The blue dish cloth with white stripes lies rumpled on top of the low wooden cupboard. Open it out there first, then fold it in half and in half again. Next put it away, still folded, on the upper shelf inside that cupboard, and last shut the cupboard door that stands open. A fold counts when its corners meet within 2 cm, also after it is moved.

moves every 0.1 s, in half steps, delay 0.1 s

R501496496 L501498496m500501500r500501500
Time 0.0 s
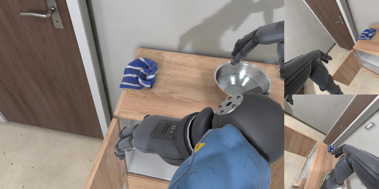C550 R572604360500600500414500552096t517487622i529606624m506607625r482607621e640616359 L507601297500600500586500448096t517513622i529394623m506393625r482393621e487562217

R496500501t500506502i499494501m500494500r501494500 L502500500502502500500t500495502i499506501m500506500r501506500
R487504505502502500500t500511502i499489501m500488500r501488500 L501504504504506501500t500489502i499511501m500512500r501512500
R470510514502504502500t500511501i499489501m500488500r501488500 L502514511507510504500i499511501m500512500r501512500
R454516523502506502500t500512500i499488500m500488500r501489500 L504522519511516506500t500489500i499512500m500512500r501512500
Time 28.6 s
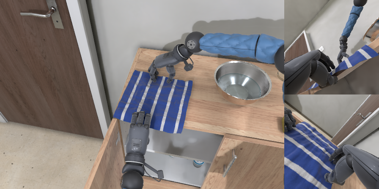C550 R517676420499600501404499527040t517518623i526575625m506575624r485575621e602609371 L500679371511534593496594466023t516476624i525436624m506436624r486437621e493678243

Lt500497500i500501500m500502500
L499494494t500498501i500503501m500504501r501506500
Lt499501502i500501501m500504501e491492502
Ri500500499 L501498494i500504500m500505500r501506500
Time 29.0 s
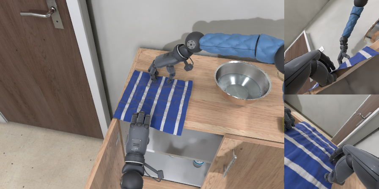C550 R517676420499600501404499527040t517518623i526575625m506575624r485575621e602609371 L500679370511534593496594466013t517469623i525440625m506438625r486442621e492678242

L499498494t500495500i499506500m500506500r501506500
Rt501501501 L501496494t500494500m500506500r501506500
L501496494t500494500i500505500m500505500r501506499e492492500
Ri500500501 L501498494t500495500i499506500m500506500e490492500
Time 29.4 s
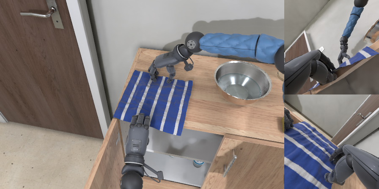C550 R517676420499600501404499527040t517518623i526575624m506575624r485575621e602609371 L500679370511534593496594466003t517465624i524445625m506444625r487448622e492678241

L499496494t500494500i499506499m500506500e494494501
Lt500494500m500506500r500501500e496494501
L499498494t500492499
Rt500501499 Lt501488496i499507497m500505497
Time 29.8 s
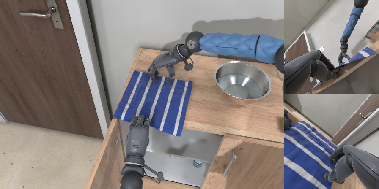C550 R517676420499600501404499527040t517519624i526575625m506575624r485575621e602609371 L500679369512534593496594466000t516462625i524448625m506449626r487452621e490677241

Lt503475490i499515494m500509495
L502498498t505464483i498521490m500513493
Lt506462481i498523489m500513493
hold
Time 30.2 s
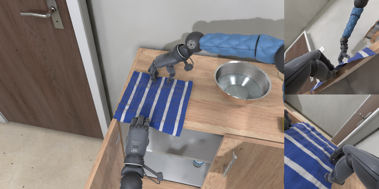C550 R517676420499600501404499527039t517519623i526575625m506575624r485575621e602609371 L499679369511534593496594466000t515460624i524449625m506450626r487453621e489678241

hold
hold
Ri500500499
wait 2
Rt501500500
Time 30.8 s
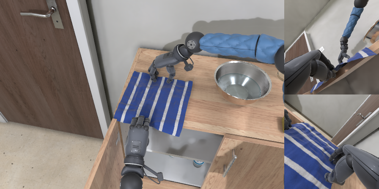C550 R517676420499600501404499527039t517519623i526575624m506575624r485575621e602609371 L500679369511534593496594466000t515460624i524449625m506450626r487453621e490678241

hold
hold
Rt501500501i500500501
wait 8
Rt500500499
hold
hold
hold
hold
hold
hold
R501502496i500500499
hold
R503504496t500500501
hold
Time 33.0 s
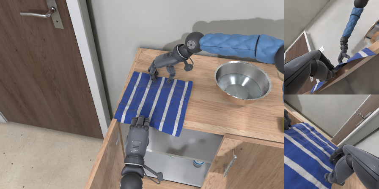C550 R517676420499600501404499527040t517518623i526575624m506574624r485575621e602609371 L500679369511534593496594466000t515459624i524449625m506450626r487453621e490678241

R503506496i500501501r500498500
Rt501509499i500496500m500498500r500495500
Rt502520496i499490499m500494499
Rt503527493i499486497m500492498r500496500
Rt503527492i499486497m500491498r500496500
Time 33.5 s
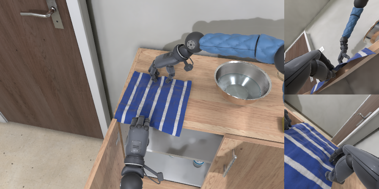C550 R517676420499600501404499527025t517528622i526569624m506571624r485570621e601609371 L500679369511534593496594466000t514459624i524450625m506449626r487453621e490678241

Rt501514496m500493499r500495500
R505502497t499500501i500497500m500497501r500494500
R505504497t499492504i500500501r500495500
Rt499490504i500501501r500495500
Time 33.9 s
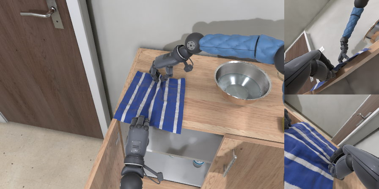C550 R517677420498600501404498527001t518544618i525560622m506563622r486565621e602609371 L499679369511534593496594466000t514459624i524450625m506449626r487453621e489678241

Rt499492503m500500501r500496500
R505506497t499495502i500502501m500500501
Rt499493502i500504501m500502501r500502500 Lt508464482
Rt499489503i501506502m500504502r499506500
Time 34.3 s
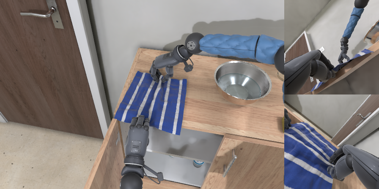C550 R516676420498600501404498527008t518538621i525561623m506563623r486560621e602609371 L500679369511534593496594466000t513458624i524451624m506447627r487453621e490678241

Rt499487503i501507502m500505502r499508500
Rt499487503i501506502m500505502 Lm500517491
R505508497t499487502i500505501m500505501
Rt499487502i500504501
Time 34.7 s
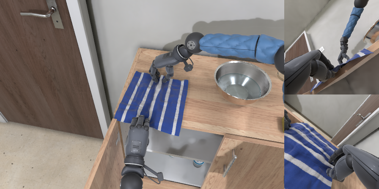C550 R516676420498600501404498527020t517531623i525567625m506567625r486568621e601609371 L500679369512534593496594466000t512457624i524451624m506446628r487453621e490678241

R507508495t499488501i500503500m500503500
R507508495t499493501i500500499r500498500
Rt500503500i500496499m500498500r501493500
R505506497t501512498i499491498m500495499
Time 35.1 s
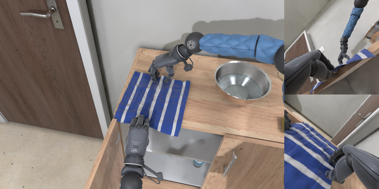C550 R516676420498600501404498527027t517526623i525568624m506570625r486566621e601609371 L500679369512534593496594466000t512457623i524451624m506446628r487453621e490677241

Rt502521494i499487497m500493498
Rt503526491i499486496m500492497
R503502496t502515495i499492498m500496499
R505500495t501505499i500496499m500498500r500499500
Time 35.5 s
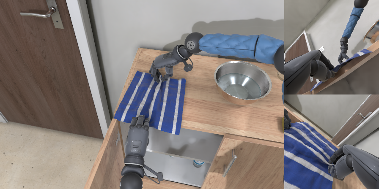C550 R516677420499600501404498527000t518544618i525558622m506562622r486562621e601609371 L500679369512534593496594466000t512457623i524451624m506446628r487453621e490678241

R503502495t501503500i500496499r500498500
R503504496t500500501i500497500m500499501r500497500
Rt500497502i500499500m500500501
R503506496t500495502i500500501r500498500
Rt500495502i500501501m500501501r500498500
Rt499495502i500502501
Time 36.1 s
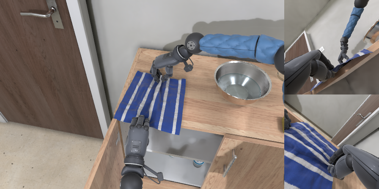C550 R516676420498600501404498527002t518540621i524557623m506560623r487557621e602609371 L500679369512534593496594466000t512457623i524451624m506446628r487453621e490678241

R505508495t499495502
Ri500503501
R505510497t500494502i500503501r500501500
Ri500502501m500499501r500503500
Rt500499501i500501501m500501501r500499500
Rt500507498i500497499m500499500
R507510495t501512496i500494498m500498499
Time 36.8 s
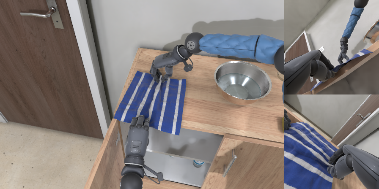C550 R516676420498600501404498527003t518540622i524558624m506560624r486558621e601609371 L500679369512534593496594466000t512457623i524451624m506446628r487453621e490677241

Rt502517493i499490496m500495498
Rt503518491i499488495m500495498
Rt503521489i499486494m500494498r500499500
R507510495t504522489i499485494
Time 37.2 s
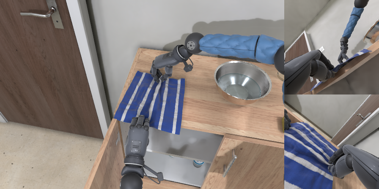C550 R516676420497600501404497527000t517545620i524557623m506557623r487556621e602610371 L500679369512534593496594466000t512457623i524451624m506446628r487453621e490677241

hold
R507512495t504522489i499484494m500494498
Rr500499500
hold
Ri499483493m500493497
Rt504523488r500499500
hold
R507510497 L500494498
R505504497 L500486498
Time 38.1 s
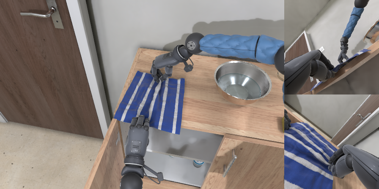C550 R516676420497600501404497527000t517545620i524557624m506557623r487554621e602610371 L500679369512534593496594466000t512457623i524451624m506446628r487453621e490677241

R503494496 L500474498498498502500
R501478496 L502458498
R496460497500498500500 L498440498498498500500
R486444497502498502500 L493428496496496501500
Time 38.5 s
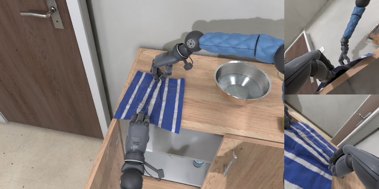C550 R516674420498600500404498527000t517545620i524557624m506557623r487554621e602609371 L500673370510536593496593464000t512458624i524451624m506447628r487453621e489678240

R475436501503498505500 L486420499494494501500
R464428505502498509500 L474416505492492500500
R456430507503498513500 L468416508490490500500
R454434507503498513500 L466424507489490502500
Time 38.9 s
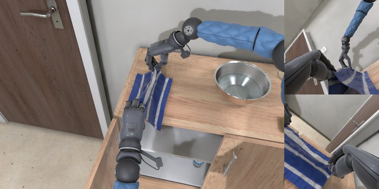C550 R509660421493600502403493525000t517545620i524557624m506557623r487554621e598605370 L495656371506541591498591459000t512457623i524451624m506447628r487453621e488675241

R460444506504498511500 L468436506491490502500e488460518
R471458502502498509500 L475452503496492501500e485462513
R484474501501500506500 L485470501498496500500e488474508
R492488498501500504500 L494486499498498500500e493486505
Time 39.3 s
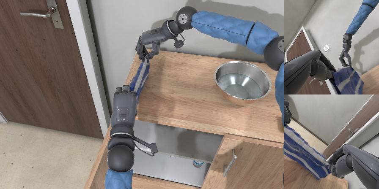C550 R501650423486599503404485524000t517545620i524557624m506557623r487554621e592603370 L488644372500546589499589454000t512457623i524451624m506447628r487453621e486668245

hold
R503496496
hold
hold
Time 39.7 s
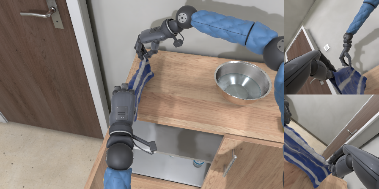C550 R500649423484599504404484523000t517545620i524557624m506557623r487554621e592604370 L488644372499547588500588453000t512457623i524451624m506447628r487453621e485666245

R501498496 L503498496
hold
L503498495
hold
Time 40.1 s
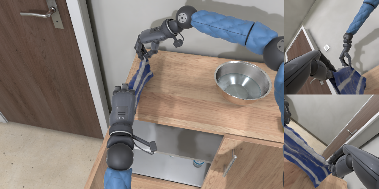C550 R500649424484599504404484524000t517545620i524557624m506557623r487554621e592604370 L488644372499547588500588453000t512457623i524451624m506447628r487453621e485667245

L501498496
hold
hold
hold
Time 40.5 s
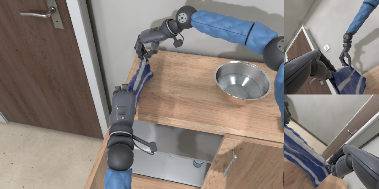C550 R500649423484599504404484524000t517545620i524557624m506557623r487554621e592604370 L488644372499547588500588453000t512457623i524451624m506447628r487453621e485667245

hold
hold
hold
hold
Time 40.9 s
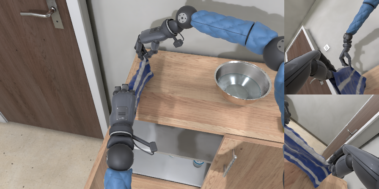C550 R500649423484599504404484524000t517545620i524557624m506557623r487554621e592604370 L488644372499547588500588453000t512457623i524451624m506447628r487453621e485667245

R490494498502500502500 L490496500500498500500
R475494501503500507500 L475496501498496500500
R454492505503500513500 L456496505494492499500e479462504
R437490509504500519500 L439498510492490498500e472446507
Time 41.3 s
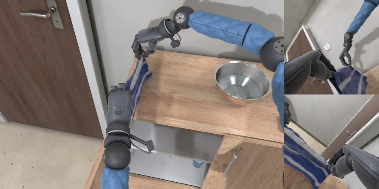C550 R496649424481598505405480523000t517545620i524557624m506557623r487554621e590604370 L484644373498548588501588452000t512457623i524451624m506447628r487453621e484665246

R424494511505500524500 L430500512489488502500e474436509
R424502511507502524500 L428506512489486506500e481436512
R439514510506502520500 L441516508491488513500e491450513
R460526504503500513500 L462526504492492519500e502472511
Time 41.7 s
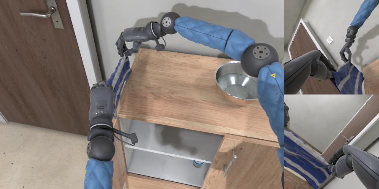C550 R478650428464593509410463522000t517545620i524557624m506557623r487554621e577611371 L467647377487555583502583445000t512457623i524451624m506446628r487453621e478651247

R484536501502500509500 L487536501492496527500e509494508
R501538496 L509540498493500533500
R515532495 L520536494495502536500
R522524494 L526530493497502536500
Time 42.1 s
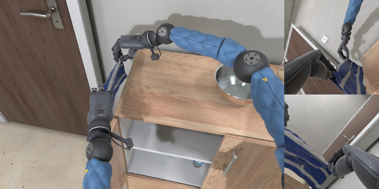C550 R476658428461592510411460522000t517545620i524557624m506557623r487554621e576616372 L466654377475555580487580441000t512457623i524451624m506446628r487453621e479652248

R526518493 L530524494497504536500
R526516493 L534522495497504536500
R526514493 L532520494499504536500t510467483
R528514494 L532520494499506535500
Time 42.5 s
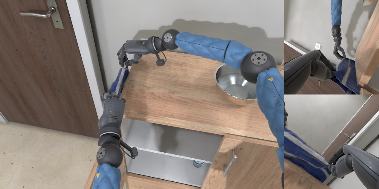C550 R482663428461591510411460522000t517545620i524557624m506557623r487554621e583618373 L472661377461546580461570440000t511456623i524451624m506446628r487453621e481659247

R528512494 L530520494499506535500
R528512494 L532518492499506536500
R530512494 L534520493499508536500
R530510492500500498500 L532520492499508535500
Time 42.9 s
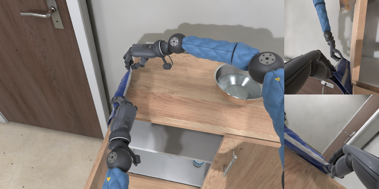C550 R487667427461591510411460522000t517545620i524557624m506557623r487554621e588619374 L478665376454537581443558442000t511455623i524452624m506445629r487453621e482662246

R530510492 L534518493501508535500
R532508494498500498500 L537518491501510533500
R536508495 L538516492502512529500t511469484
R538506494 L538514492501512525500
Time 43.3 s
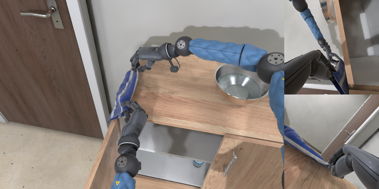C550 R495670427462592509411461522000t517545620i524557624m506557623r487554621e596621374 L486670375453523585425540447000t510455622i523453624m506444629r487453621e484666245

R542504492500500498500 L543512490502512519500
R545502491499500496500 L545508489502514511500
R547502489 L549508490501514504500
R549502490499500496500 L549506490504514503500
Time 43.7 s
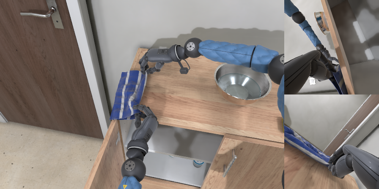C550 R503672426464593509410463523000t517545620i524557624m506557623r487554621e603621373 L495672374458518589417532455000t510454622i523453624m506444629r487453621e484668244

R551502492 L551506488504516503500i499517491
R549500492498500498500 L549506490502516502500
R545500491499500496500 L543506490502512500500
R538500492 L538504492502510500500
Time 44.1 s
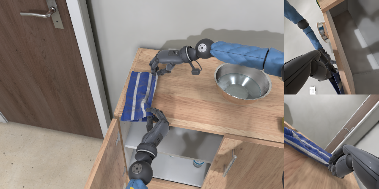C550 R515673424466594508409465523000t517545620i524557624m506557623r487554621e614623371 L507675372469515594412532466000t510454622i523455623m506443629r487453621e486671243

R528498493 L526500493502508500500
R517496495 L518500493502506500500
R509496496 L507498495
L503496496
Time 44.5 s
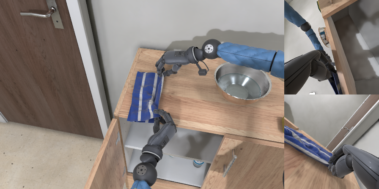C550 R519674424467594508409466523000t517545620i524557624m506557623r487554621e618625370 L512676372473514595410532470000t510454622i523455623m506443629r487453621e487672243

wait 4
R501494496
L499496496
hold
hold
R501494496
Lt511471485i499515492m500519489
Rt503513494i499489496m500497499r500503500 L502496498t510481491i499507496m500513491r500495501
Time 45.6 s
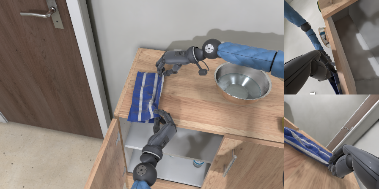C550 R519673424467594508409466523000t517545620i524557624m506557623r487554621e618625370 L511675372473514595410532470000t509454622i523455623m506443630r487453621e487672243

Rt501495500i500501499m500505500r499508500 Lt508502499i501492501m500501494r499489501
R503498495t500482503i501510501m500510501r499509499 L505496497500500502500t507517502i502483502m500491497r499485501
Rt500479503i501511501m500511501r499508499 L507496497t508520502i502479502m500489498r499490500
Rt500482503i501510501r499508500 L509496498t510523503i502478502m500493497r499492499
